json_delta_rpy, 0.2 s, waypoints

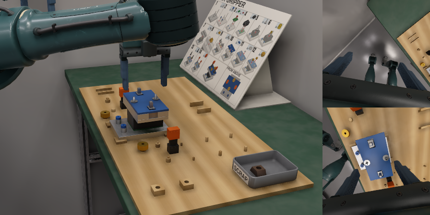R 417 -285 137, 0 0 -100, 79 -61 0, 84. L 490 169 255, 0 0 -100, 0 -100 0, 110. Base. Camera -336 -853 484, 75 52 -40, 57 -82 1

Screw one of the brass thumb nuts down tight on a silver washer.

{"right": {"position": {"x": -25.9, "y": -17.8, "z": -5.0}, "rotation": {"roll": 0.0, "pitch": 0.0, "yaw": -13.0}, "grip": 0.40}, "left": {"position": {"x": 0.0, "y": -0.1, "z": 0.1}}}
